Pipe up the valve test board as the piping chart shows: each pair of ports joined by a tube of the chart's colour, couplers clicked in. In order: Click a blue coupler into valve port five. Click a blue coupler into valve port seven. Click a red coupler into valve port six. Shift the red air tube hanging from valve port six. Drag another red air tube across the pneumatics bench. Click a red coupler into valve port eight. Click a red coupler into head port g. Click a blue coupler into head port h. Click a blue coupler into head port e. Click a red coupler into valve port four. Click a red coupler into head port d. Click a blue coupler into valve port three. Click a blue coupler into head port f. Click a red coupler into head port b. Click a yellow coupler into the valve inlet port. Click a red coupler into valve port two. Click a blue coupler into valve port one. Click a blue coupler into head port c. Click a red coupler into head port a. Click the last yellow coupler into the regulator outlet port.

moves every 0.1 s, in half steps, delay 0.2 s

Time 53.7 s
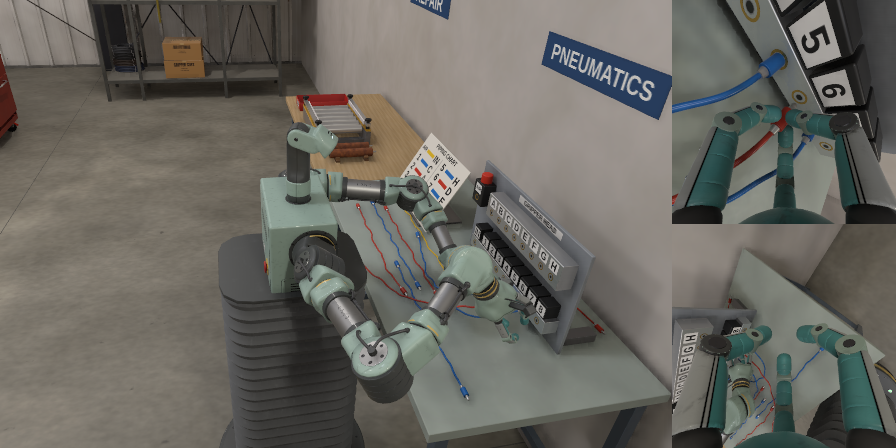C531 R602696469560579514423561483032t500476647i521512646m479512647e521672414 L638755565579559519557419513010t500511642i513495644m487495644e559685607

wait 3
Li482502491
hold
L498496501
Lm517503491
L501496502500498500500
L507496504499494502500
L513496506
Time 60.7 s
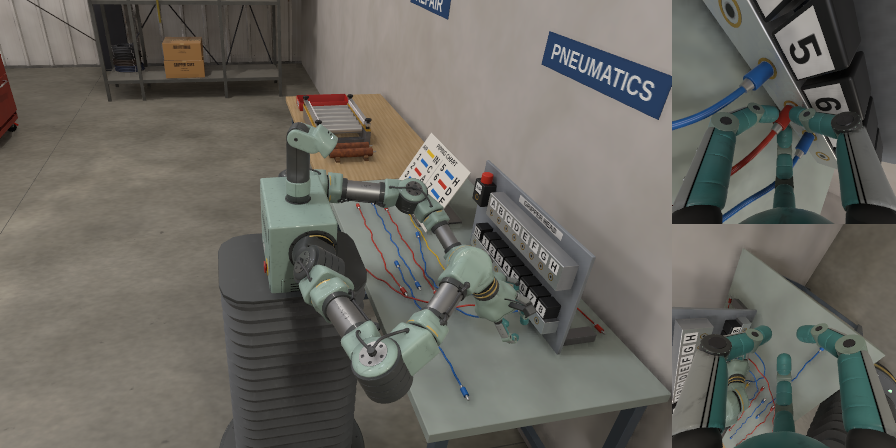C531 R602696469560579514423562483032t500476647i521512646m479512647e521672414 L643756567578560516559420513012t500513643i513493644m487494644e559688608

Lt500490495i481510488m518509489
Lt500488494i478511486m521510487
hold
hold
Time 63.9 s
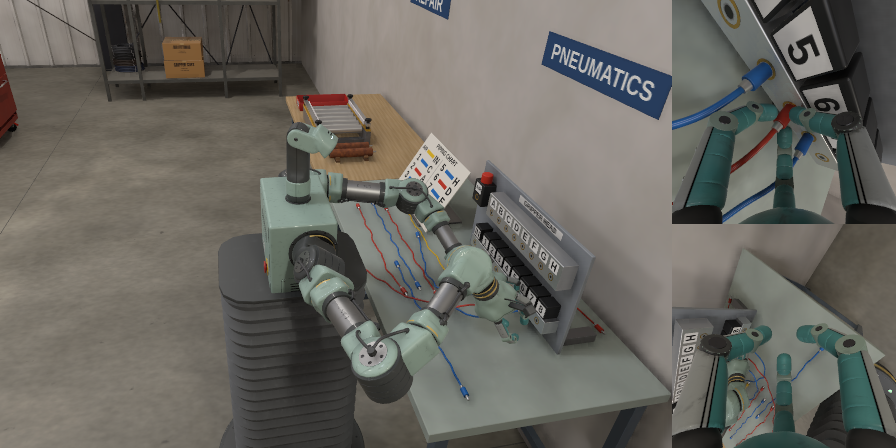C531 R602696469560579514423562483032t500476647i521512646m479512647e521672414 L643756566578560518559420513020t500516644i517492645m484492645e559687606

L477482499t500504502i501498501m498498501
L462470495t500505502i502498501m497498501
L441456495498498501500t500507502i505497501m495496501
L415442499496496507500t500506501i504497501
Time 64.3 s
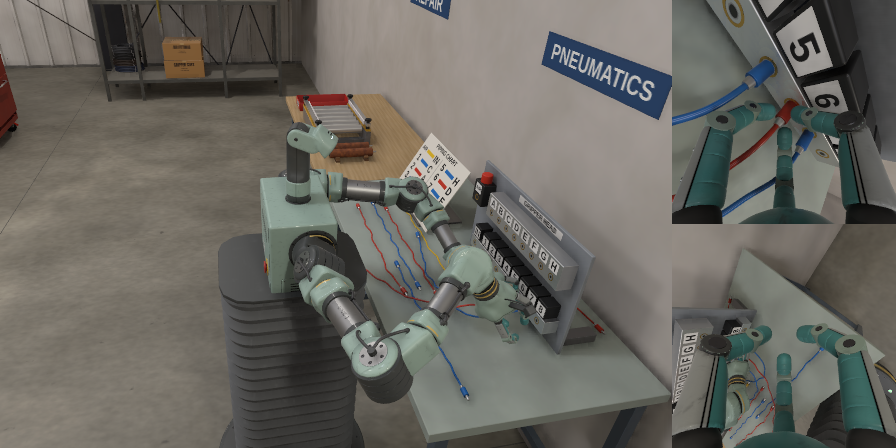C531 R602696469560579514423561483032t500476647i521512646m479512647e521672414 L641754566578560517559420513024t500519645i518490645m482491645e559685608

L392440511492494514500m497498501
L376452531488492519500
L370470551484492524500i501499500e483440585
L368486565481490528500e478454594
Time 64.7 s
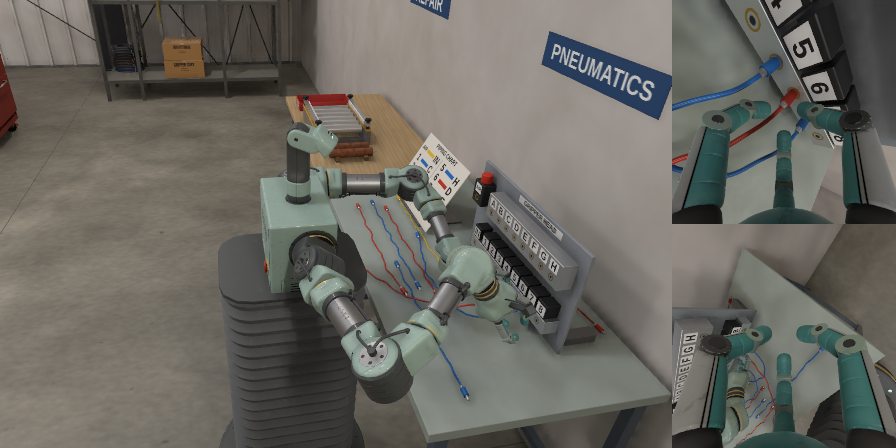C531 R602696469560579514423562483032t500476647i521512646m479512647e521672414 L628746566575563517562423516035t500525646i522487646m478487646e558674614

L369496573481488530500
L371502576482486532500
L372506578481484534500
L374506579481484536500
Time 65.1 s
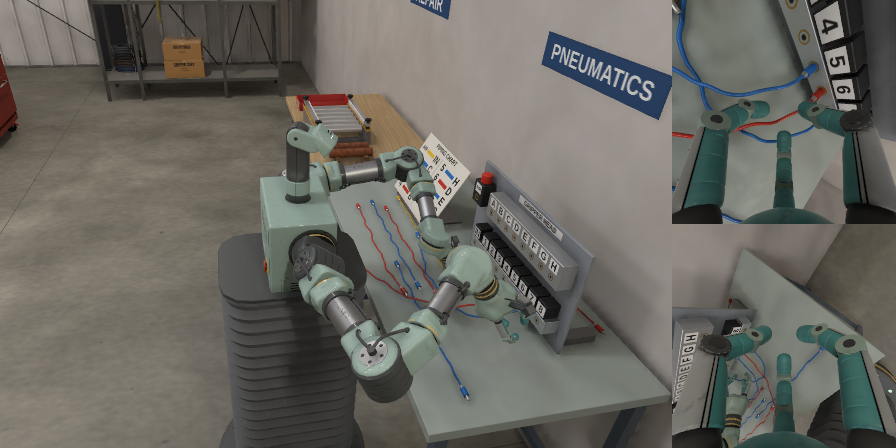C531 R602696469560579514423562483032t500476647i521512646m479512647e521672414 L606745577563576514572436528036t500526646i523487646m478487647e554667630

L373506581481482536500
L373506581483482537500
L371506580483482537500e442502602
L374506579485482537500e439506599
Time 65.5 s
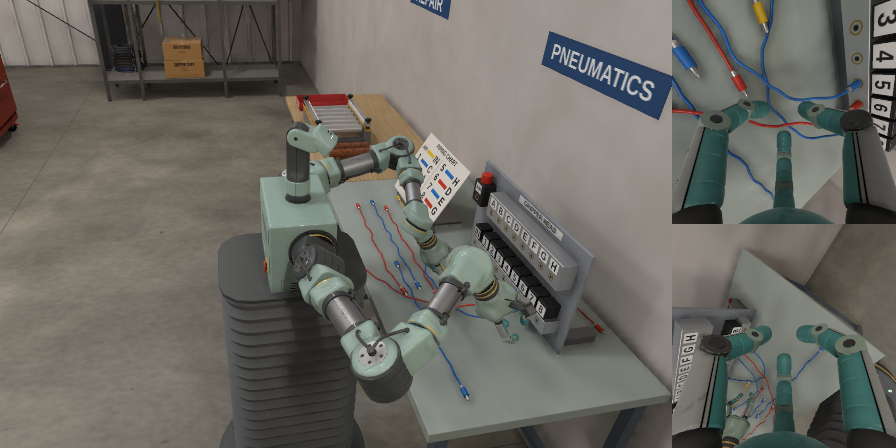C531 R602696469560579514423561483032t500476647i521512646m479512647e521672413 L588746588549587511578451538036t500526646i523487646m478487647e547667647

L374508577485482537500e433508597
L374508577487482538500
L372510576487482536500
L372510578490482534500
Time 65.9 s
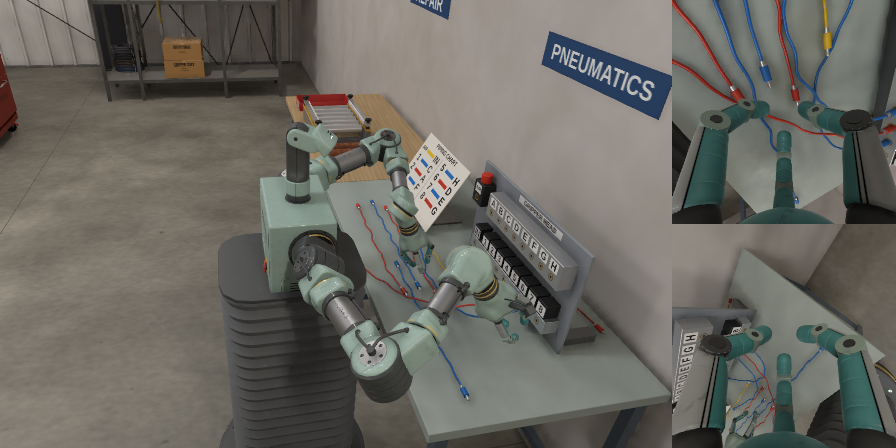C531 R602696469560579514423562483032t500476647i521512646m479512647e521672413 L568747600530595507582470550036t500526646i523487646m477487647e537667663

L374512579490482533500
L376520578491484531500
L387532570492486527500
L410552554494490521500
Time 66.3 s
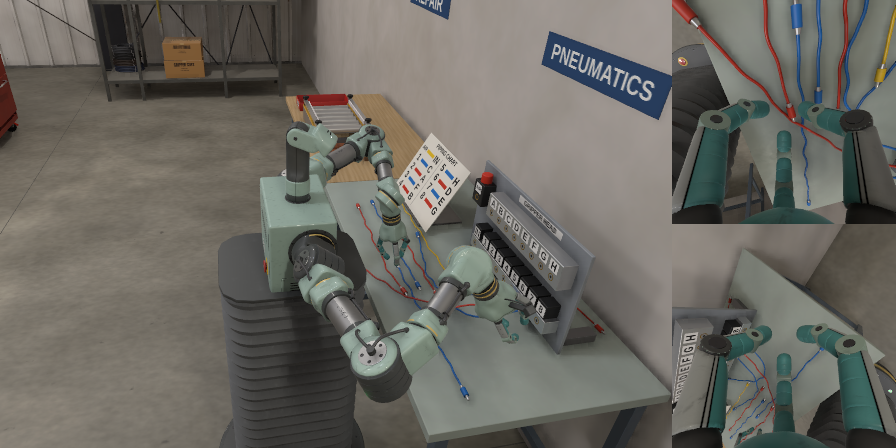C531 R602696469560579514423562483032t500476647i521512646m479512647e521672413 L548750612512599503580488559036t500526646i523487646m478487647e523671677

L437564537498492514500e459542532
L467564519500496508500e488536511
L485550508e501528502
L495530503
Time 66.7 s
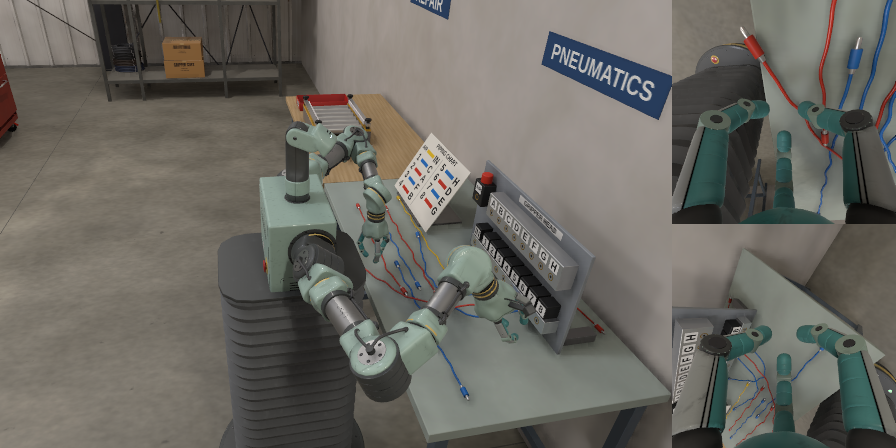C531 R602696469560579514423562483032t500476647i521512646m479512647e521672413 L534758620501600500577499563036t500526646i523487646m478487647e514677684

hold
hold
hold
hold
